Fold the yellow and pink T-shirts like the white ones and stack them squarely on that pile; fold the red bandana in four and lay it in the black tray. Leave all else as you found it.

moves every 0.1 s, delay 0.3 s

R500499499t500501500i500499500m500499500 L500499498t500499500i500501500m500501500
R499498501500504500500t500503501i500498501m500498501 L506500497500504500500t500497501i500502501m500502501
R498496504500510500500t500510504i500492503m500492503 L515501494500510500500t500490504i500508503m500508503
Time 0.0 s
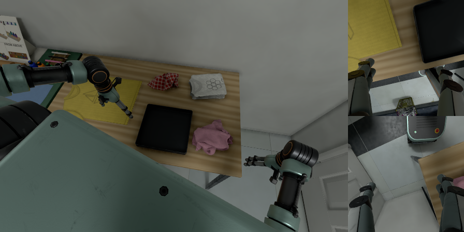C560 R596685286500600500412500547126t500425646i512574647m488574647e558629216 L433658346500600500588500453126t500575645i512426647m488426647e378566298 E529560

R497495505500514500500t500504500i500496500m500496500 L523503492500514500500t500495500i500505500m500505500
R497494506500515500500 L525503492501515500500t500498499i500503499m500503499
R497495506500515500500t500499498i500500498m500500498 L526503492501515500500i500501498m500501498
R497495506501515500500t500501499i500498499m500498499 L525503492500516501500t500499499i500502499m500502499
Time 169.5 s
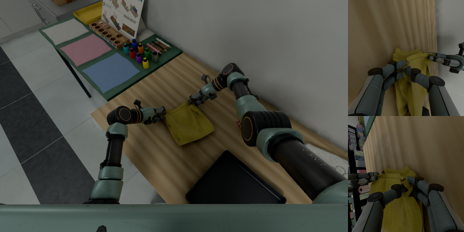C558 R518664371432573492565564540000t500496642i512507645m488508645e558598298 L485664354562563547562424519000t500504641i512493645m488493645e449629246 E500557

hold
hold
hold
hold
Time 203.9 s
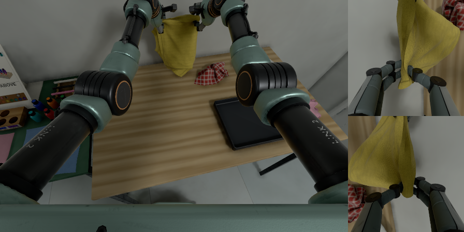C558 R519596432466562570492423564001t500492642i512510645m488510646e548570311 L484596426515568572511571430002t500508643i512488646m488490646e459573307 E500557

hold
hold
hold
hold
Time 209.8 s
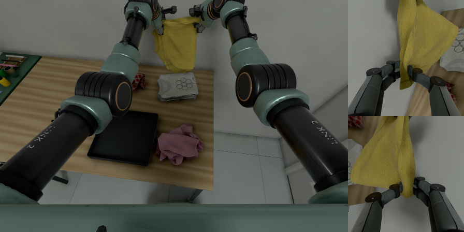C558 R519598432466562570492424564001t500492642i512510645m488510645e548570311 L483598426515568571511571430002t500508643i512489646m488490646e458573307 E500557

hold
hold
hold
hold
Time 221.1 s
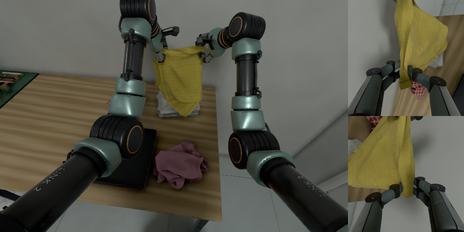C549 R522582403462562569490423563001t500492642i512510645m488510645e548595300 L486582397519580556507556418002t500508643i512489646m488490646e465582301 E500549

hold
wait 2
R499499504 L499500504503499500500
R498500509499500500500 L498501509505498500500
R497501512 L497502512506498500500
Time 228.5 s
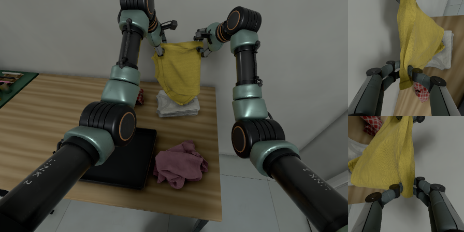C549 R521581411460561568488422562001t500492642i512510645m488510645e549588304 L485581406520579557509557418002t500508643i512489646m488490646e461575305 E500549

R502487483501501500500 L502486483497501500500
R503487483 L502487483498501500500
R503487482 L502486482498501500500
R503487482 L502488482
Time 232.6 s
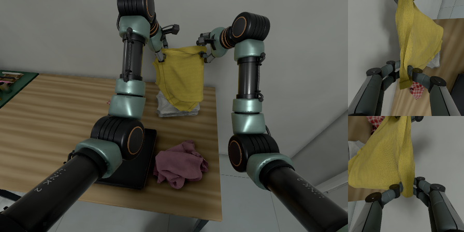C549 R523580401461560570490422562001t500492642i512510645m488510645e548596299 L487580395521581555508555417002t500508643i512489646m488490646e465583301 E500549

R498504511500500500500 L497505511504498500500
R498504511499500500500 L497504511505499501500
R498504511 L497504510505499501500
R497504512499500499500 L498504510505498501500
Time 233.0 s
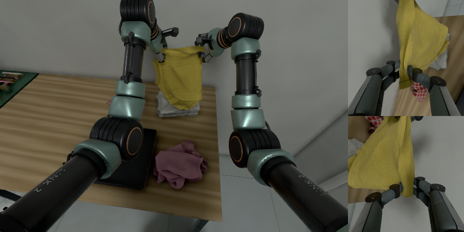C549 R522583406461561569490423563001t500492642i512510645m488510645e548593301 L486583400520578560510559420002t500508643i512489646m488490646e464584301 E500549

R497504511 L498505511505498501500
R497503511 L498505511506499501500
R498504511499500500500 L497505511506499501500
R498504511 L498505510507498501500
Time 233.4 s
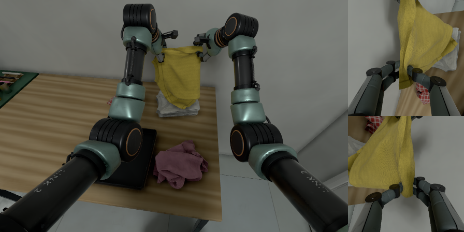C549 R521585411461563568489424564001t500492642i512510645m488510645e548589303 L485585405517574565511565424002t500508643i512489646m488490646e464585300 E500549

R498503510499501499500 L498504509506498501500
R499502505 L499502505504499500500
R499498501500500500500 L499499501502500500500
hold
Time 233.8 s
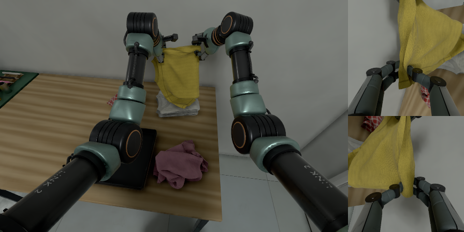C549 R520587416462564567489425565001t500492642i512510645m488510645e548584305 L484587410515569571511570429001t500508643i512489646m488490646e464586300 E500549

hold
R500499498
hold
hold
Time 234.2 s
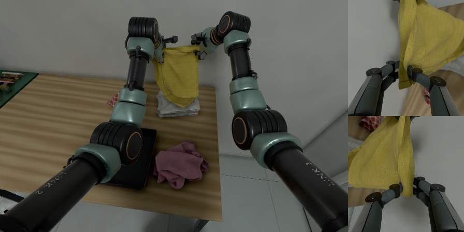C549 R520588419462564567489425566001t500492642i512510645m488510645e548582306 L484588412514566574511573433001t500508643i512489646m488490646e464587299 E500549

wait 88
R499502503501500500500 L499501503501500500500
R499504507503499501500 L498504508502500500500
R498506510504499501500 L497506511503500500500
R499506510504499501500 L497506510503500501500
R498506509504499501500 L498506509503500501500
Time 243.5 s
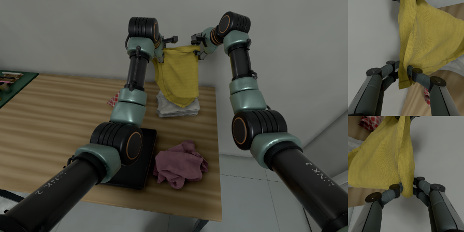C549 R520589419462564567489425565001t500492642i512510645m488510645e548582306 L484589413514566574511574433001t500508643i512489646m488490646e463587300 E500549

R498506508504500501500 L498506508
R498507507504500501500 L498507508503499500500
R498507507504500501500 L498507508503499500500
R499508507504501501500 L498508507503500500500
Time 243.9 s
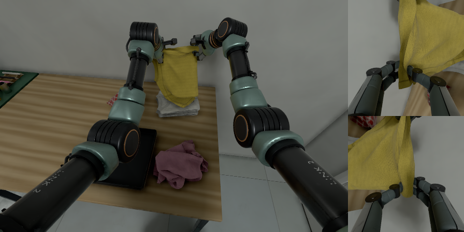C549 R519591423460560569489422562001t500492642i512510645m488510645e549580307 L483591417513563576510576435001t500508643i512489646m488490646e462586300 E500549

R498507507503501501500 L498507507503500500500
R497508507503501501500 L498509507
R498507506504501501500 L498508507502500500500
R498509506504502500500 L498508507503500500500
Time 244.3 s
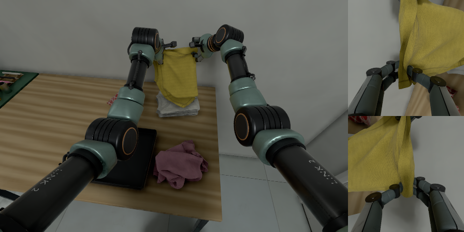C549 R518595428460555573491418557000t500492642i512510645m488510645e549580307 L483595422513560579510578438001t500508643i512489646m488490646e461585301 E500549

R499509505503502500500 L498508505503500500500
R499505502 L499505502
hold
hold
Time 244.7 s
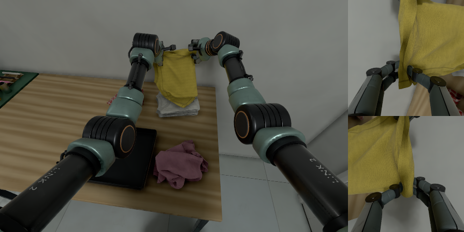C549 R518599432460552576493416553000t500492642i512510645m488510645e549578308 L482599426513558581510580441001t500508643i512489646m488490646e459584302 E500549

hold
L499499498
hold
R500498496
hold
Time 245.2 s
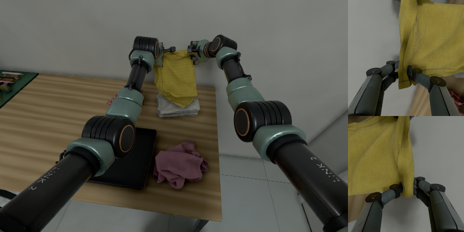C549 R517601433461551577493415552000t500492642i512510645m488510645e548576308 L482601427513557581510581442001t500508643i512489646m488490646e459584302 E500549

R500498496
hold
hold
hold
hold
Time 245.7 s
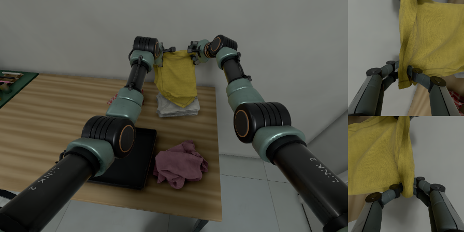C549 R517601433461551577493415552000t500492642i512510645m488510645e548577308 L482601427513557581510581442001t500508643i512489646m488490646e459584302 E500549

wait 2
R500503497502501500500 L500503499
R500508497504501501500 L500507499
R500511498 L499510499
R500508498502500501500 L499509498
R500508497501501500500 L500509498
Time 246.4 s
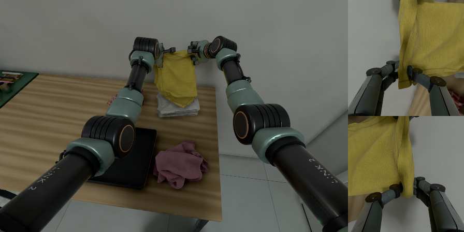C549 R517602433462549578494414551000t500492642i512510645m488510645e548578308 L482602427513557581510581442001t500508643i512489646m488490646e459584302 E500549

R500509496500501500500 L500509497
R500507495499500500500 L500509495499500500500
R501508492497499500500 L500508493
R502508491497499499500 L501507492499500500500
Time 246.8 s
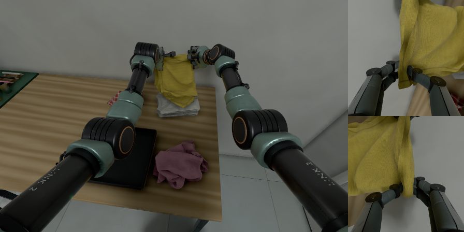C549 R517606433462547580495413549000t500492642i512510645m488510645e548582306 L482606427512557581510581442001t500508643i512489646m488490646e459585302 E500549

R502506491497499499500 L501506491498500500500
R501506490497499499500 L501505491498500500500
R501504490497499500500 L501505491498500500500
R501505490496499499500 L501505490498500500500
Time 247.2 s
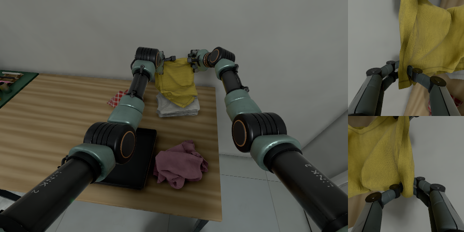C549 R518610431461550577494415552000t500492642i512510645m488510645e548584306 L482610425512558580510580441001t500508643i512489646m488490646e459588300 E500549

R501504490495499499500 L501505490498500499500
R501504489495499499500 L501504490498500499500
R501504489494499498500 L501504489497500499500
R501502489493499497500 L502503488497500500500
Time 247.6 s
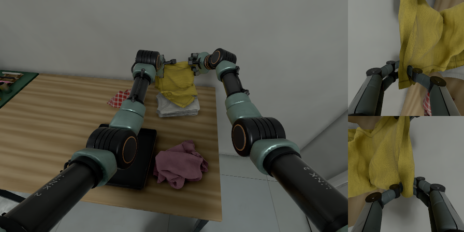C549 R518613428461554575493417556000t500492642i512510645m488510645e549587304 L482613422512561579510578438001t500508643i512489646m488490646e460591298 E500549

R501501489493499498500 L501502489497500500500
R501500492495500499500 L500502492
hold
R499498498
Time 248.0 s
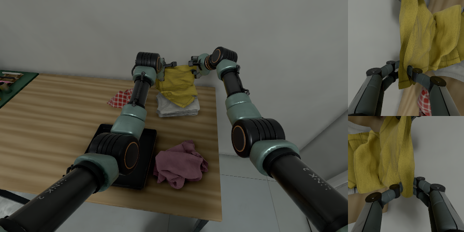C549 R519615423462562568489424564000t500492642i512510645m488510645e549587304 L483615417513564576511575435001t500508643i512489646m488490646e461594296 E500549

hold
hold
R500499498
hold
R500499497 L500499498
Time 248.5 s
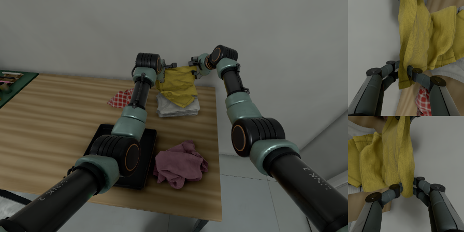C549 R519615422462565566489426566000t500492642i512510645m488510645e549587304 L483616416513565575511574434001t500508643i512489646m488490646e461595296 E500549

R501501494 L500501494498500499500
R501504490501500500500 L501503490496501499500
R502505488 L502504489495501499500
R501506487501499500500 L502506488495501500500
R501505488 L501506489495501500500
R502506488501500501500 L501506489495501499500
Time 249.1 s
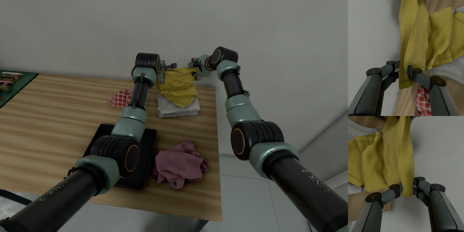C549 R520616421462564567489425566000t500492642i512510645m488510645e549590302 L484616415514567573511572432001t500508643i512489646m488490646e462596295 E500549

R502506488501500501500 L501505489495501499500
R502507488 L501505488495501499500
R501506488501500500500 L501505489495502499500
R501506488502500500500 L501506489495502500500
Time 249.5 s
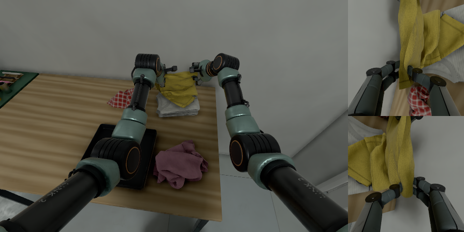C549 R520619417462564567489425565000t500492642i512510645m488510645e549597298 L484619411515571569511568427001t500508643i512489646m488490646e462597294 E500549

R501506488 L501506489495501500500
R501506489501499501500 L502506489495501499500
R502506489 L502506489495502499500
R502506489501500500500 L501506489495502499500
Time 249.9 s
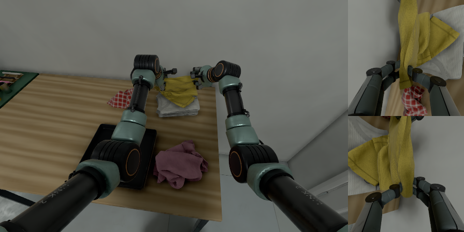C549 R521622412461562568489423564000t500492642i512510645m488510645e549604294 L485622406518576562510562422001t500508643i512489646m488490646e462598294 E500549

R501506489 L500505489495502499500
R500507488501500500500 L500505489495501499500
R501507489 L501506490495501499500
R501507489501500501500 L502507489495502499500
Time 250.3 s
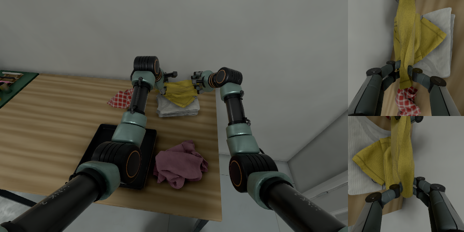C549 R522625408460561569490423562000t500492642i512510645m488510645e549609290 L486626402520580556508556417001t500508643i512489646m488490646e462599293 E500549

R502507490502500501500 L501507490496502500500
R501507489 L501507490495502500500
R501506489 L501507490495501499500
R501507490501499500500 L501506490496501499500
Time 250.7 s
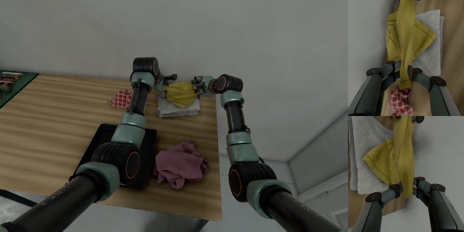C549 R522629404460560570490422562000t500492642i512510645m488510645e549613285 L487629398522584550507550414002t500508643i512489646m488490646e462600292 E500549

R501507491 L501508490496502500500
R502508490501500500500 L501507491495502500500
R501508490 L501508491495502499500t500479488
R501509490501500500500 L501507491495502499500
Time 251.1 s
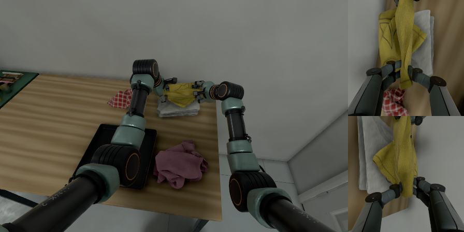C549 R523632400460558570490421560000t500492642i512510645m488510645e550617281 L487632394524587544506544410002t500508643i512489646m488490646e461601292 E500549

R501508491502500500500 L500508491495502499500
R501508492 L500507492496502499500
R501505495 L500505494
R500501497
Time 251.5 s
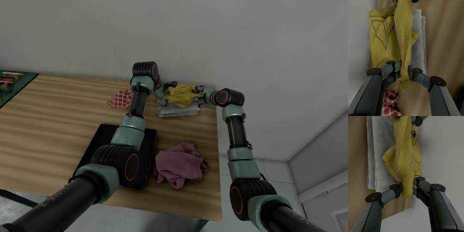C549 R524636396459557571490420559000t500492642i512510645m488510645e550620276 L488636391526589537503538407002t500508643i512489646m488490646e461601292 E500549

hold
hold
hold
hold
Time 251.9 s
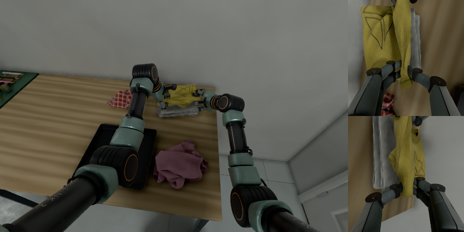C549 R524639394460556572490419558000t500492642i512510645m488510645e550622274 L488638389527590533502534406002t500508643i512489646m488490646e460601292 E500549

R500499500
R500499501
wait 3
R500501498 L500501498502501498500
R500504497 L500504497504502496500
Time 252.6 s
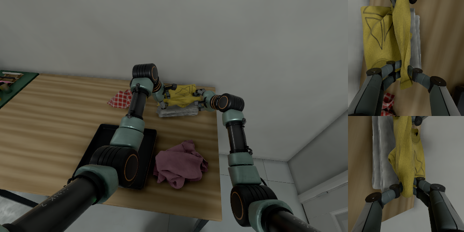C549 R524639394460557572490419558000t500492642i512510645m488510645e550621274 L488638389527590533502534406002t500508643i512489646m488490646e460601292 E500549

R500506496 L499506497505502495500
R501506496 L499505497505502495500
R501506496 L499505497505502495500
R501506496 L499506496506502495500
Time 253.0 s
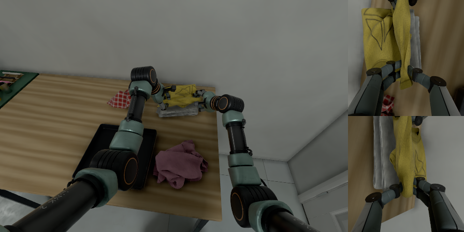C549 R524640394460557572490419558000t500492642i512510645m488510645e550622274 L488640388531588536502538407002t500508643i512489646m488490646e460603290 E500549

R500505496 L499505497506502495500
R500504496 L500505497505502496500
R500502497 L500503497503501497500
hold
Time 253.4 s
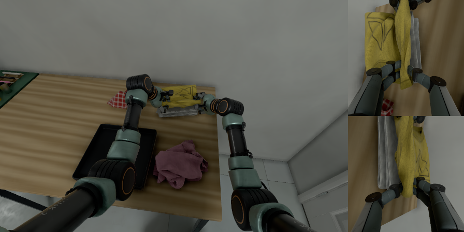C549 R524643393460557572490419558000t500492642i512510645m488510645e550623272 L488642388537583541502544410002t500508643i512489646m488490646e458609286 E500549

hold
hold
hold
Rt500518491i500484493m500484493 Lt500482490i500517492m500517492
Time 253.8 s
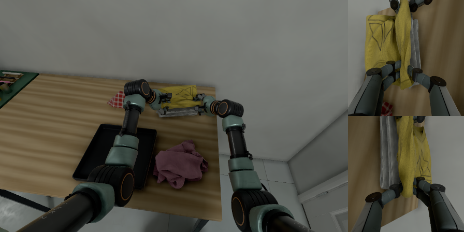C549 R524644392460556572490419558000t500492642i512510645m488510645e551623271 L488644387541580545502548412002t500508643i512489646m488490646e457612283 E500549

R500499499t500516491i500485493m500485493 Lt500485493i500515494m500515494
Rt500512494i500489495m500488495 Lt500486493i500513494m500513494
Rt500508497i500491497m500491497 Lt500494497i500508497m500507497
Rt500507497i500493497m500493497 Lt500504501i500499500m500498500
Rt500501500i500497499m500497499 Lt500507502i500497500m500496500
R500499499t500495501i500503500m500502500 Lt500507502i500496500m500496500
Rt500493502i500504501m500504501 Lm500497500
Rt500493502i500505501m500504501 Lm500499500
Ri500503501m500504501 Lt500499500
Rt500497500i500503500m500504500 Lt500501500i500498500m500498500
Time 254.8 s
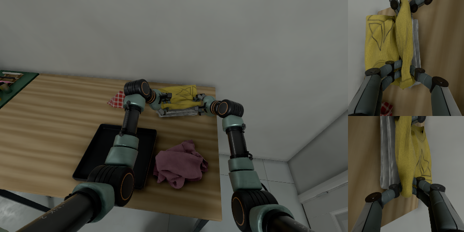C549 R525644392460557572490419558004t500490644i512511646m488511646e551623271 L488644387541580544502548412011t500515645i512486646m488486646e457612283 E500549

Rt500498500m500502500
Rt500497500i500504500m500503500 Lt500504500i500497500m500496500
Rt500497500
Rt500497500m500502500
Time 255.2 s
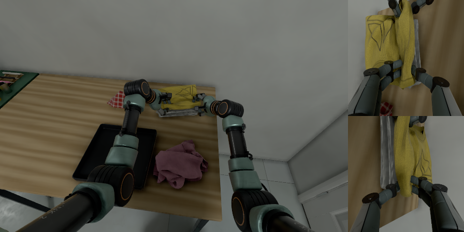C549 R525644392460557572490419558015t500483645i512515647m488516647e551623271 L488644387541580544502548412014t500516646i512484646m488485646e457612283 E500549

Rt500497501
Rt500497501
Rt500497501 Li500499500
hold
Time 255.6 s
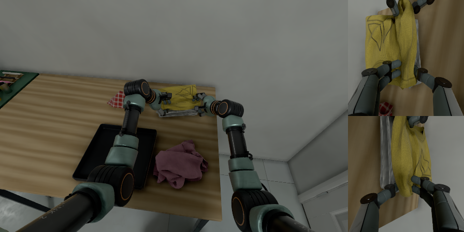C549 R525644392460557572490419558020t500481645i512519647m488518647e551623271 L488644387541580544502548412021t500520646i512482646m488481646e457612283 E500549

hold
Rt500497501
hold
R500499497 L500498497
R501499493498500500500 L501498494498500500500
R501499490497500500500m500501500 L502499490497500500500
R502499489497499500500 L502498489496500499500
R502499488497499500500t500497500i500501500 L501498488496500499500t500501500i500499500m500499500
R503498489497500500500t500500499 L501498489495500498500
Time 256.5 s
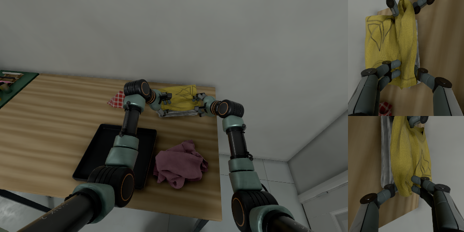C549 R525644391460557571490420559022t500480646i512519647m488519647e551623271 L489644386541580543502547412022t500520646i512481646m488481646e457612283 E500549

R502498488497500500500i500502500m500501500 L501498488495501498500t500501500m500498500
R503498487497500500500i500501500 L501498487495501498500m500499500
R503496486497500500500t500499500i500502500m500502500 L501497486495501498500t500501500i500498500m500498500
R504495486496500500500t500499500 L501495486494501498500m500499500
